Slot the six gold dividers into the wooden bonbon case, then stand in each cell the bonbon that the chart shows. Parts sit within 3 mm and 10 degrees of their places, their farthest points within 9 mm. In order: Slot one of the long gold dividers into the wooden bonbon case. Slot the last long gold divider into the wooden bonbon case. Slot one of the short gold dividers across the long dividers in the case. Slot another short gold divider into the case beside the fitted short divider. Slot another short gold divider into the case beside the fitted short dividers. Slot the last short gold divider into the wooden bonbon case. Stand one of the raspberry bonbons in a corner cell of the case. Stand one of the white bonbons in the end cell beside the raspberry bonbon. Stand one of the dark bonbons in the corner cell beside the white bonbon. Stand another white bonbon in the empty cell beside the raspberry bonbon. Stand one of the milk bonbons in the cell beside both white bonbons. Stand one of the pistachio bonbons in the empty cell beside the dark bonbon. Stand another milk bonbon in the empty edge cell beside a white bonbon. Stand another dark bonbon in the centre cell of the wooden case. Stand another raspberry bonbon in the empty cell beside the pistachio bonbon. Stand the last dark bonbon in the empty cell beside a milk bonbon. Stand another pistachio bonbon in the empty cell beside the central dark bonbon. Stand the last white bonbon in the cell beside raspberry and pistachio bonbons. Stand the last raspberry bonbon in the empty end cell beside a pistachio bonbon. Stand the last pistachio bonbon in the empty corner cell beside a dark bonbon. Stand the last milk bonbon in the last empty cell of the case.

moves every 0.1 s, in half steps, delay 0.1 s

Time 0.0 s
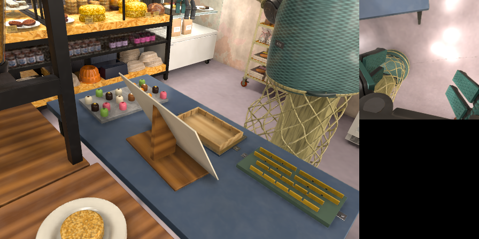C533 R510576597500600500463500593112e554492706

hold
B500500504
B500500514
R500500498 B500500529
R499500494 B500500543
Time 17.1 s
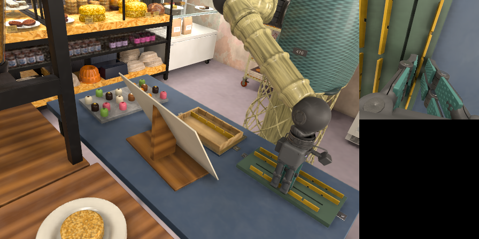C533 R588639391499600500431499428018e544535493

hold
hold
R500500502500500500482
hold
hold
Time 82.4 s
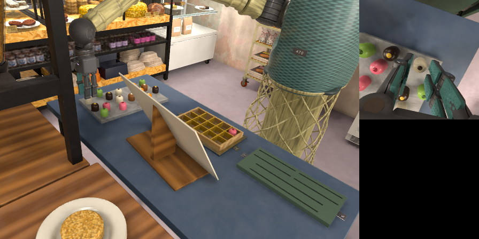C533 R421632487500600499428500570032e489531576

R502514500
R502512500
R502508500
hold
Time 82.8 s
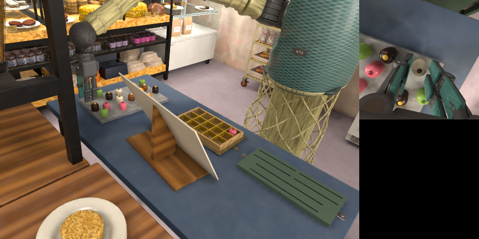C533 R421635487500600500428500570032e489533576

hold
R502498500
R502498500500500500491
hold
hold
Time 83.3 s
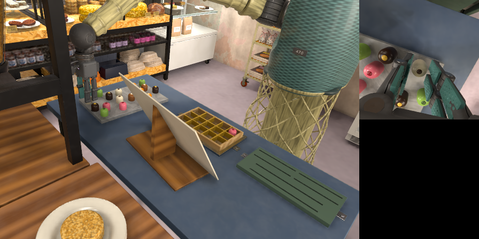C533 R421635487500600500428500570032e489533575

hold
hold
R502498500500500500496
hold
hold
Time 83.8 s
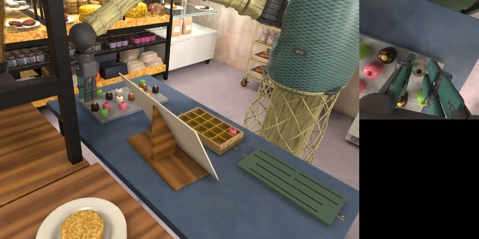C533 R421635487500600500428500570025e489533576

R500484500
R502466498e501488510
R508446499e502478516
R518438500
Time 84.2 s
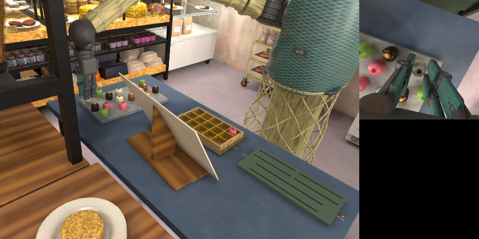C533 R421631487500600499428500570025e489532576

R552450502
R590476505
R610492507e506458547
R614496504e507464541
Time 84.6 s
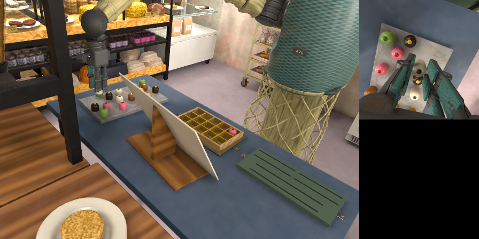C533 R435623487499600499428500570025e491522583

R613500500e507470529
R614500494e508470517
R614500490e509472507
R616500488e512470499
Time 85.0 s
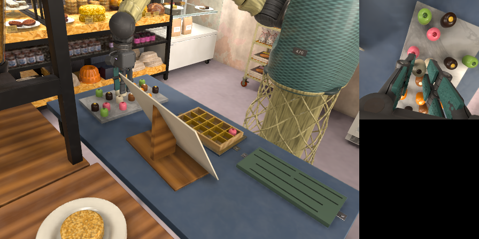C533 R459623487499600499428500570025e492515590

R613500484e512472487
R614498478e513474477
R612500474e514474469
R612500472e515478462
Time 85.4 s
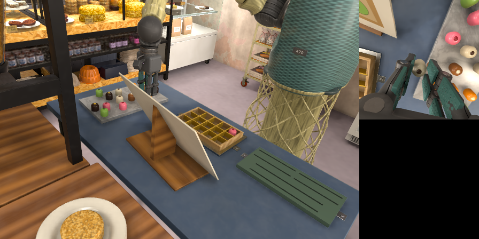C533 R483623483499600499428500570025e495508589

R609500467e518476454
R608500461500500500500e521476444
R606500459e522480438
R606500457e524480434
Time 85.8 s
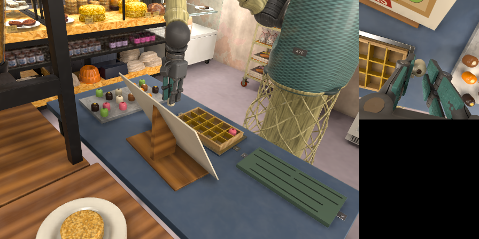C533 R506623476499600499428500570025e499503579

R603500452e529482427
R599500448e531486425
R597500446500500498500e532490423
R598500442e536490420
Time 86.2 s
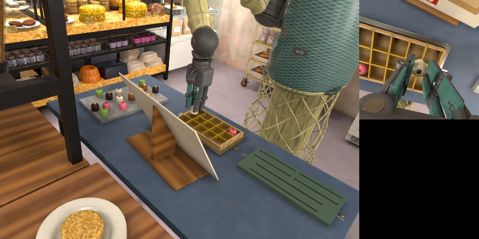C533 R527624465499600499428500570025e505498564

R594502439e540494418
R590504437e540500420
R582512442e538506422
R566524452e533512429
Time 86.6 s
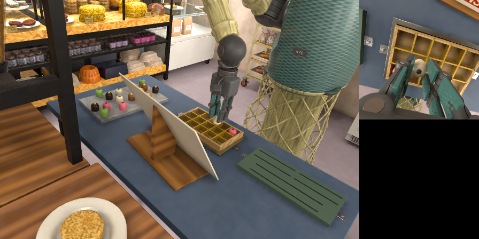C533 R547624452499600500428500570025e514497546

R540532471e520518452
R515532490e507518475
R500520500e499512492
hold
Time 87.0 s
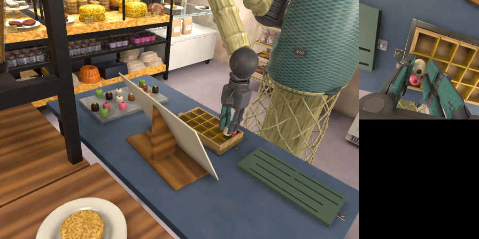C533 R555631446499600500428500570025e519500535

hold
hold
R500508500
R500518502
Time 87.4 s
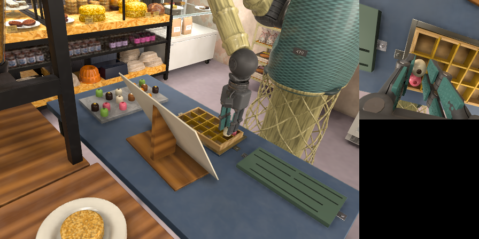C533 R554631446500600499428500570025e519500535

R500524500
R502524500
R502518500
R500512500
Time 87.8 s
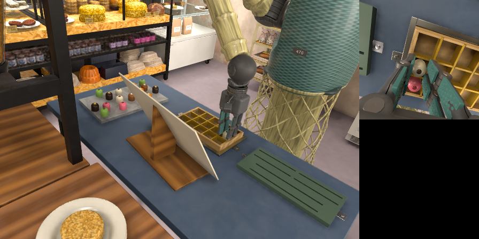C533 R554636446500600500428500570025e519502532

hold
R500502500
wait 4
R500500502
Re496504503
hold
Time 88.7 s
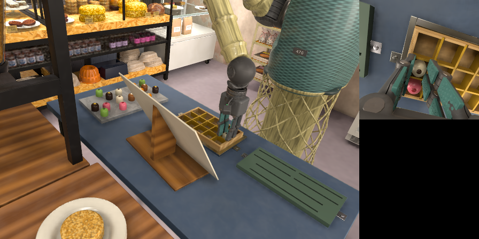C533 R554637446500600499428500570025e519503532

hold
hold
R500500500500500500510
R500500500500500500503
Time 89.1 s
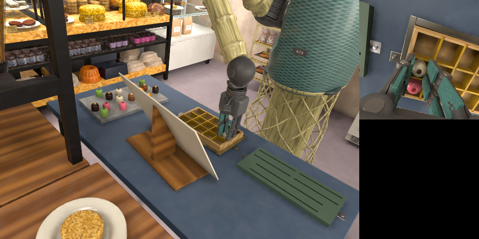C533 R554637447500600499428500570025e519503532

hold
hold
hold
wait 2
R500486500
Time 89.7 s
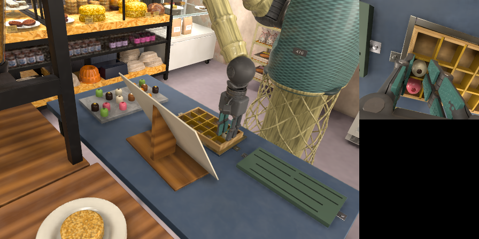C533 R554637447500600499428500570028e518503532

R498468502
R486450516500496500500e489476537
R469446537500492500500e477474560
R446464560500490500500e464482578
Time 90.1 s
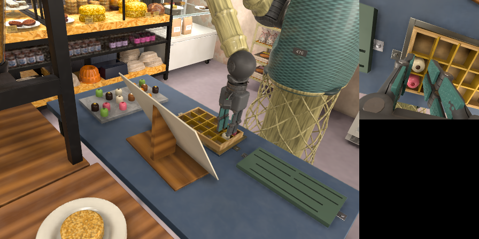C533 R553631448500600499428500569028e518500536

R430488574500490500500e457494587
R423500581502490500500e454502593
R425500581502490500500e458504592
R423498583502488500500e460506598
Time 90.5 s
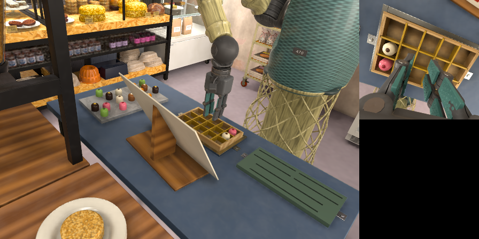C533 R539627463500600499423500563028e509498554

R425498583500488500500e463508600
R423500583500488502500e467512601
R425500581502488502500e474512600
R425500581502490500500e477518602
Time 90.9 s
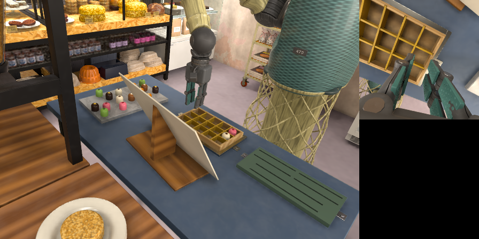C533 R523627481500600499417500556028e501500577

R425498583502490500500e481520604
R423498583500488502500e485520605
R423498581500488502500e490522601
R423500581502490500500e491530602
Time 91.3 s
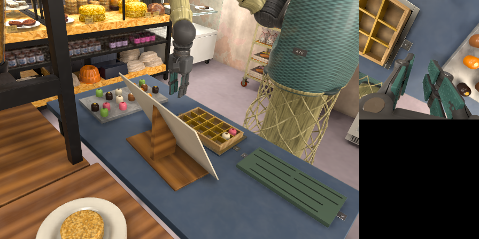C533 R507627499500600499413500549028e496504600

R426500580502490500500e494536598
R428502576502490502500e499534591
R437504567502490502500e501534577
R458514545e500524546
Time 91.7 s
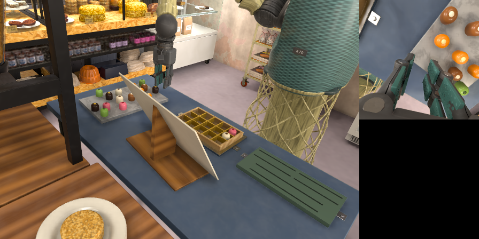C533 R491627516500600499409501542028e495512622

R479520524502496502500
R491514507
R498504500
hold
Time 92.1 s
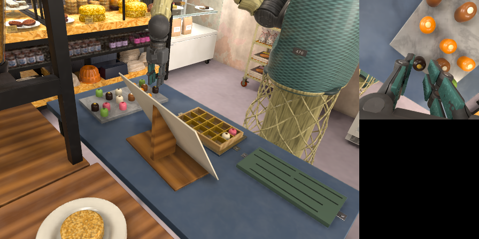C533 R485631523499600499408500538028e495516628

hold
R502506500500500500504
R502512500
R502516498
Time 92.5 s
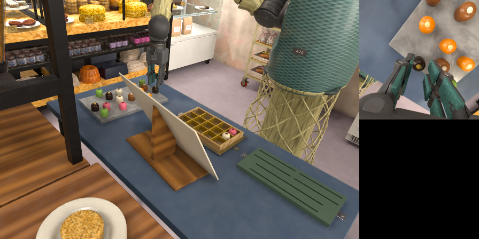C533 R485631523499600499408499539030e495516628

R502516498
R502516498
R500514500
hold
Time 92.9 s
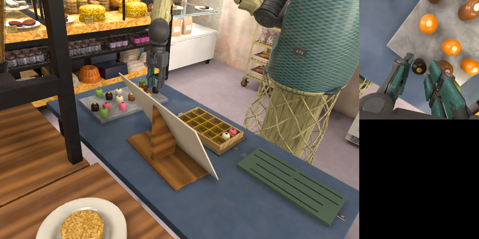C533 R485635523499600499408499538032e494516626

R502502500
hold
hold
R500498500500500500491
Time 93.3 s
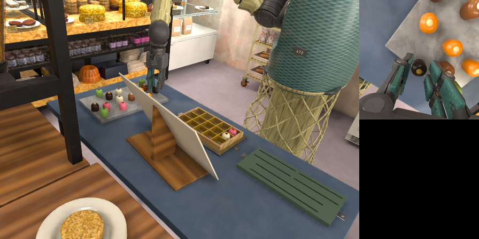C533 R485636523499600499408500538032e494516626

hold
hold
R502500498
hold
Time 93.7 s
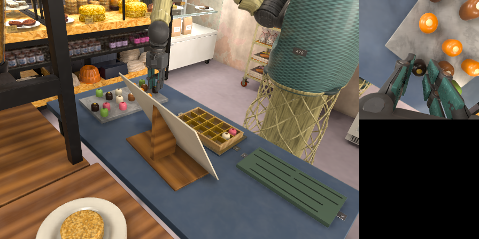C533 R485636523499600499408500538026e494516626

R502500500500500500497
hold
hold
hold
R500484498
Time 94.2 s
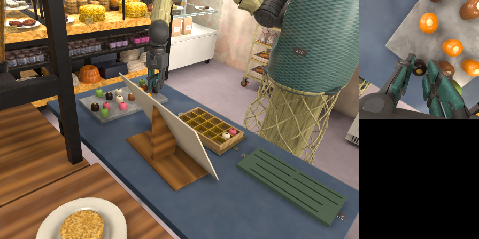C533 R485636523499600499408500538025e494516626

R502468498e504496513
R504450497e508490517
R509442489500502500500e509482509
R529454459500506500500e504470466
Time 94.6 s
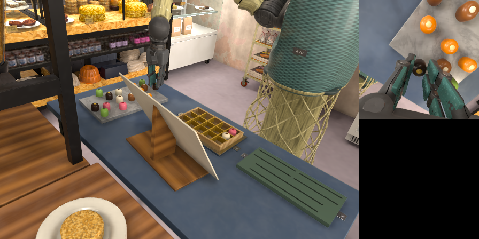C533 R485630523499600499408500539025e495515628

R553474430500508500500e501460424
R565492413502510500500e500460399
R570498410500510500500e503466394
R569500412500512500500e505470392
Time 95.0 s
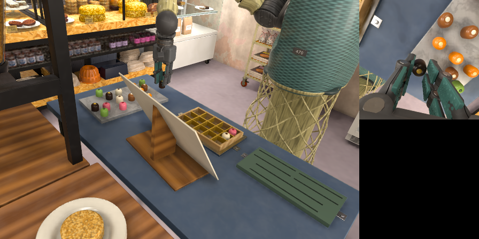C533 R494624510499600500410499544025e496508615

R567502414500512498500e509474392
R565502411498510498500e513478395
R568500408498510500500e517482395
R570500410498510500500e521486398
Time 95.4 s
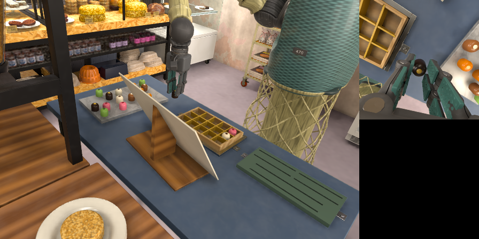C533 R508624491500600500414500551025e498501592

R569500412498512500500e525490398
R565500411500512500500e526492400
R565500411500512500500e530494401
R567502412498510500500e534498405
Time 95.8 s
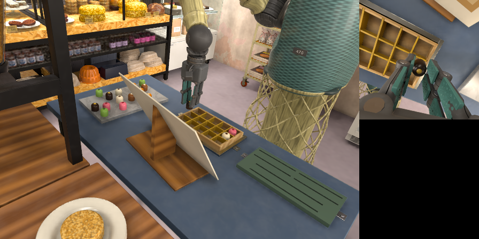C533 R523624472499600500419499558025e503499569

R567502412498510500500e538500408
R567500412498510500500e540504408
R565502413498512500500e541506412
R560512421498510500500e538512418
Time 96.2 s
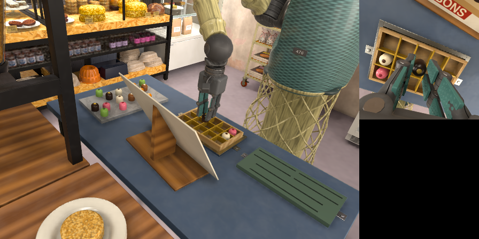C533 R537624453499600500423499564025e511499548

R548524435498508498500
R529530461498506498500
R508530487
R498518502
